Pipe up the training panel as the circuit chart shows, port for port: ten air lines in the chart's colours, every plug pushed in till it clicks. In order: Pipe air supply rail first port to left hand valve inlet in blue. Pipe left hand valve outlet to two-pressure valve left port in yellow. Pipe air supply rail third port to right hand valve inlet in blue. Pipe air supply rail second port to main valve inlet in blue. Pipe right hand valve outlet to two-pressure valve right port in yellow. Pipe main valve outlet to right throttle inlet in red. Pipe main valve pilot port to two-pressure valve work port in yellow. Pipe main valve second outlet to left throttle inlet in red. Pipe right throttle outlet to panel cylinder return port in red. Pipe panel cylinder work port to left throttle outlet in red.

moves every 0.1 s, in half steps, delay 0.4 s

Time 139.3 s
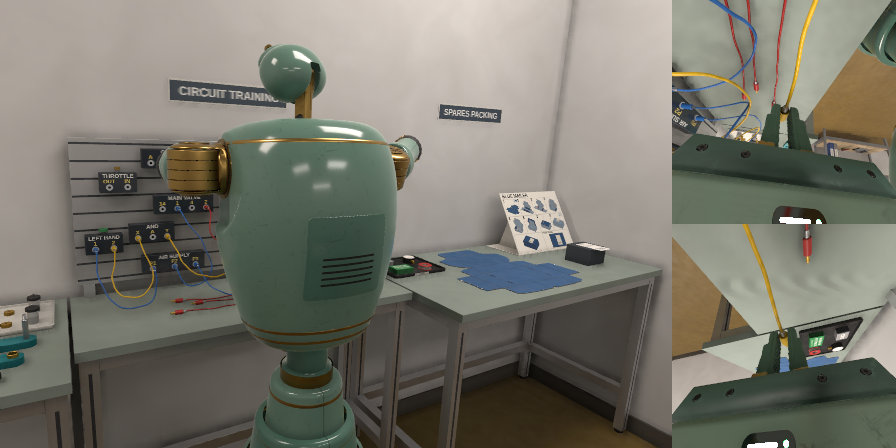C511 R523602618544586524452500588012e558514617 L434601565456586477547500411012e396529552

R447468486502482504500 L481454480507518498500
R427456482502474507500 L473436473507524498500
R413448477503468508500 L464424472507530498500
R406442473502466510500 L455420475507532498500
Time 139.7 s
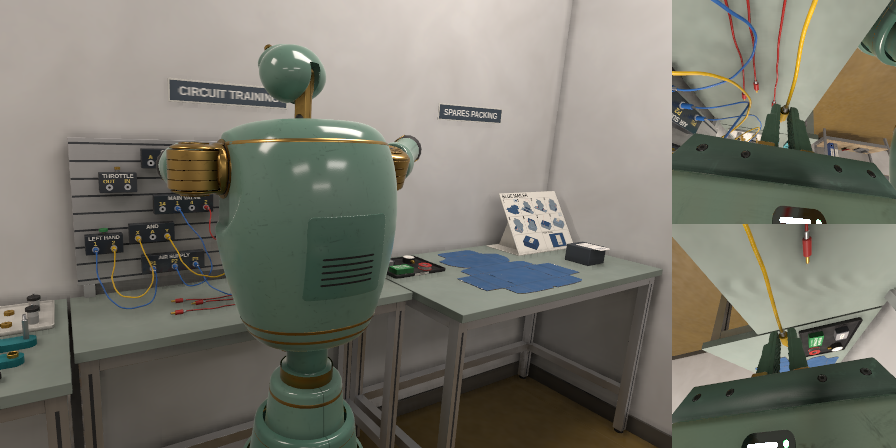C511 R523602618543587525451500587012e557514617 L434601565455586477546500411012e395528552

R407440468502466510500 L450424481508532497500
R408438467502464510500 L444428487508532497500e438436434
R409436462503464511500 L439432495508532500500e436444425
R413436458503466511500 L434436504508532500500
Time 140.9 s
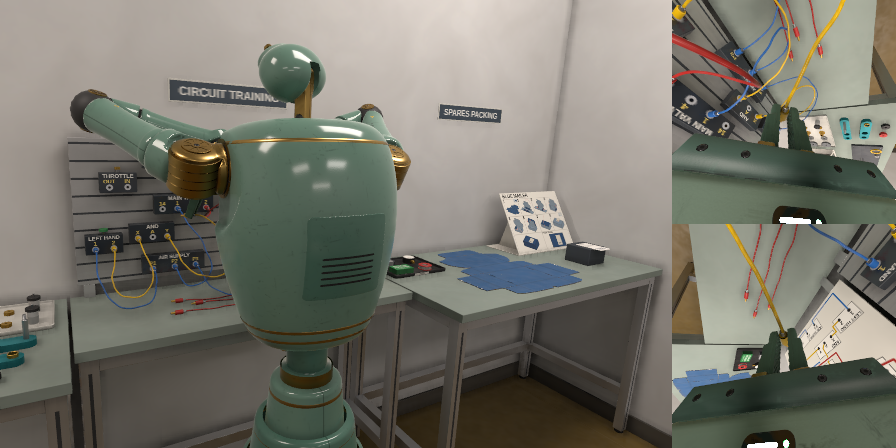C511 R472567597501589546409482536012e525491613 L400562562461589522484517403012e362497512

R397472464503462511500e451504485 L453520524513536498500
R393482472503462511500e450516489 L465534520511536497500
R389494479503462511500 L479550514511536497500
R385502486503462511500 L492564509511536497500
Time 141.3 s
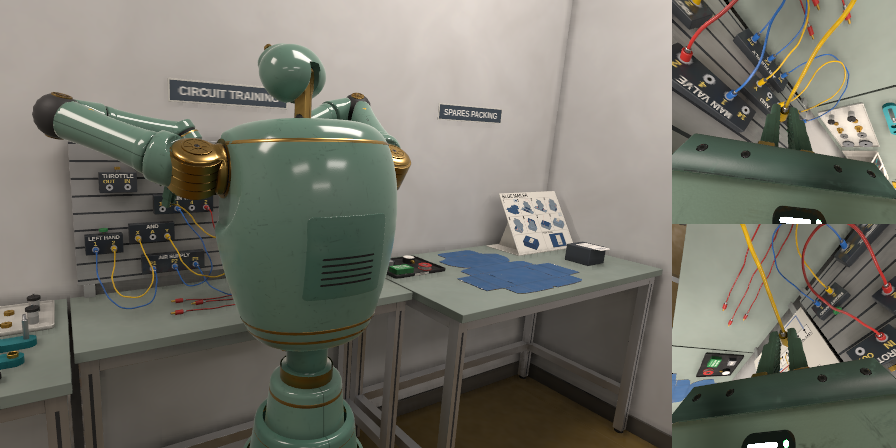C511 R451554585481587546404475508012e511484606 L382558569470587538460525412012e354504490

R387512493503464511500 L502572507511536497500
R387516499503466511500 L503576508511536497500
R391518508502468510500 L502574515510532495500
R400516517502472510500 L497564521508526497500
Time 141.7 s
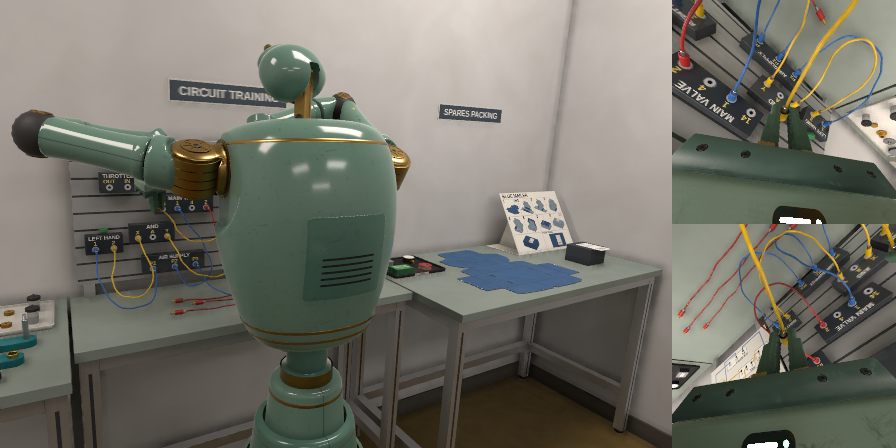C511 R431550580465585541406469485012e503486604 L375564573482585550441531425012e352511482

R420514527502480507500 L491550530506520497500
R443510532503488506500 L487534532504514498500
R470506527502494504500 L491518522
R489504515 L496506510
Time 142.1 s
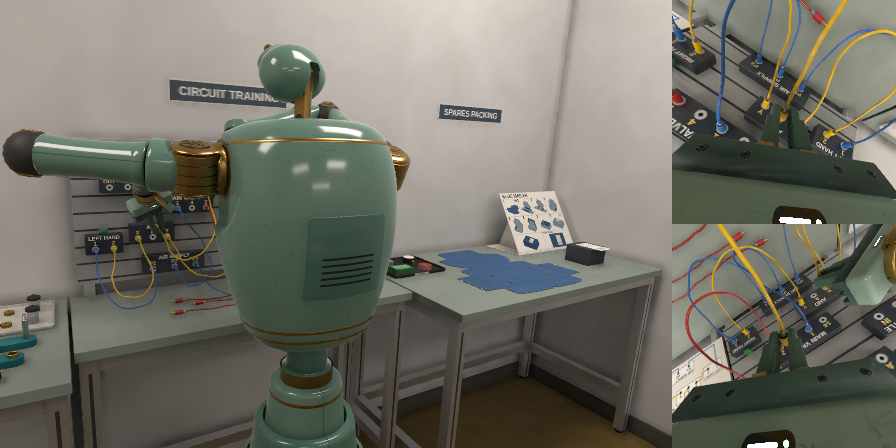C511 R405554579450581530416463460012e491496602 L375581576499580560424538447012e351521477

hold
hold
L503500500
hold
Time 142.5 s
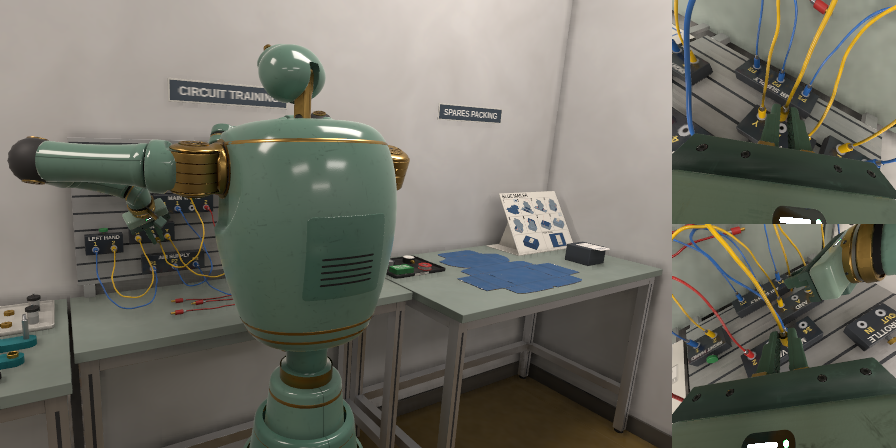C511 R394556584445579526421460453012e488500602 L372587581504579562420540455012e351523481

hold
hold
hold
hold
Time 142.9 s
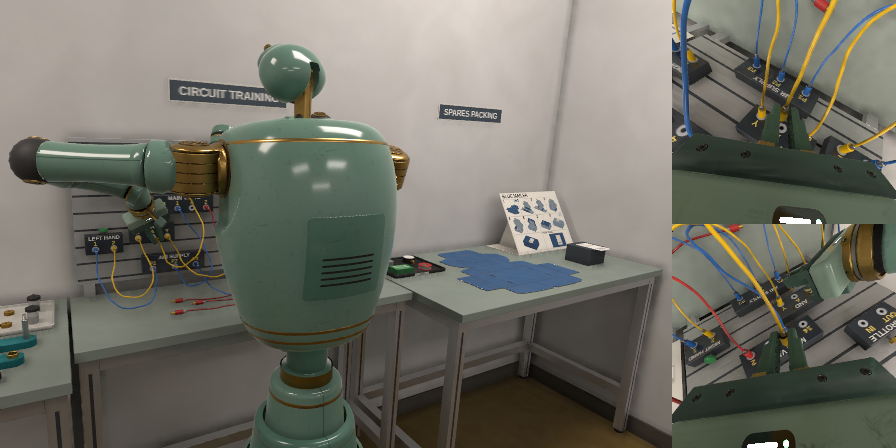C511 R394556584444579527421460453012e488500602 L372587582504579562420540454012e351523481

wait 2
L492500506
L481500512
L478500518
L481498521
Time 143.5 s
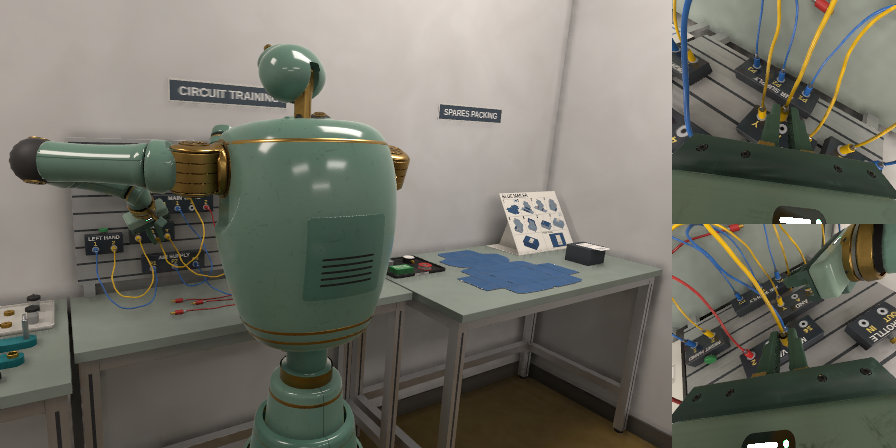C511 R394556584444579527421460453012e488500602 L372587582504579562420540454012e351523481

L487498518
L492498514
L495500509
hold
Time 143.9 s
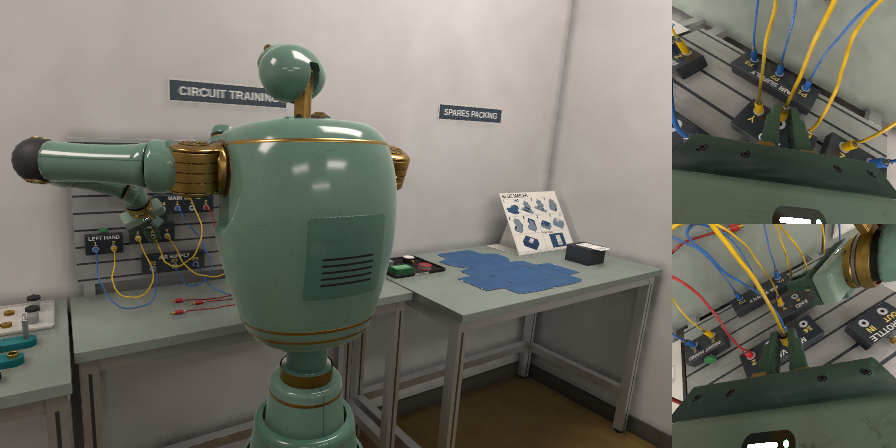C511 R394556584444579527421460453012e488500602 L369587585504579561420540454012e351523483

hold
L492500512
L488500522
L484500526503498503500
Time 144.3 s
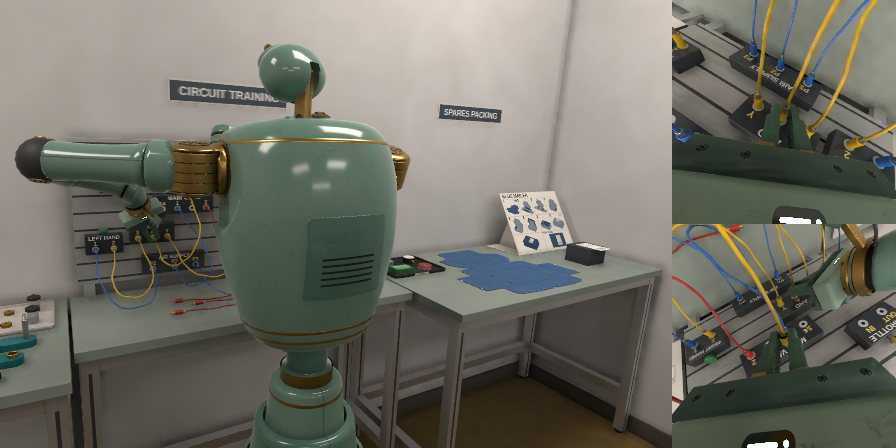C511 R394556584444579527421460453012e488500602 L367587587504579561420540455012e351523485

L480498533e502494527
L480498531
hold
L487498520
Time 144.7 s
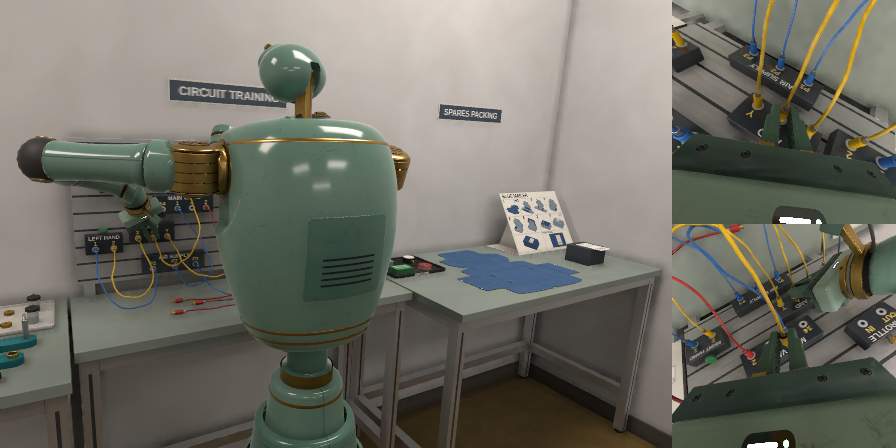C511 R395555583444579527421460453012e488500602 L366587588505579561421540454012e351523487

hold
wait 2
L493498510
L499498501
L500498500
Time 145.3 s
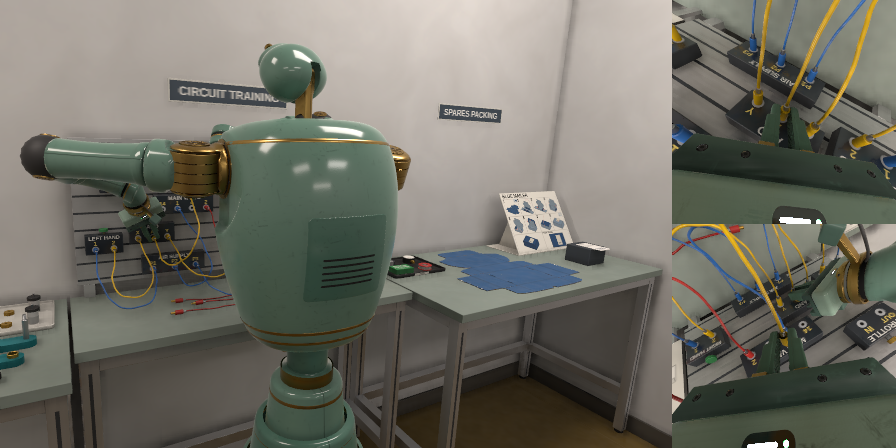C511 R395555583444579527421460453012e488500602 L366587589505580560421540454012e352522489

L500498500503500500514
hold
L500498500501500501500
hold
